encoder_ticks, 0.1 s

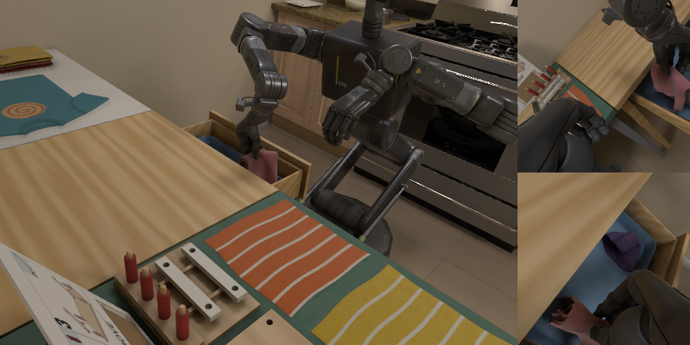R joints 116 7 -109 73 -80 93 -29, 567 -20 148, -2 34 -94, 3 -94 -34, 2, tips 15 32 125, 21 50 126, 2 49 126, -12 47 122, -28 49 109. L joints 108 61 -72 121 80 -80 41, 492 207 283, 0 0 -100, -94 35 0, 37, tips 15 -21 124, 21 -73 125, 4 -72 125, -12 -73 122, -27 -75 109. Torso joints 144. Base. Camera 1311 684 739, -63 -56 -54, -71 70 9
3369,2124,805,2880,1136,3102,1715,2,15,32,125,21,50,126,2,49,126,-12,47,122,-28,49,109,3278,2744,1231,3425,2959,1140,2510,37,15,-21,124,21,-73,125,4,-72,125,-12,-73,122,-27,-75,109,144,0,0,2048

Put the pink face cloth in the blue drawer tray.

3347,2161,765,2915,1113,3050,1717,1,20,70,107,19,29,115,5,38,120,-12,47,122,-28,49,109,3278,2744,1231,3425,2959,1140,2510,37,15,-21,124,21,-73,125,4,-72,125,-12,-72,121,-27,-75,109,145,0,0,2048
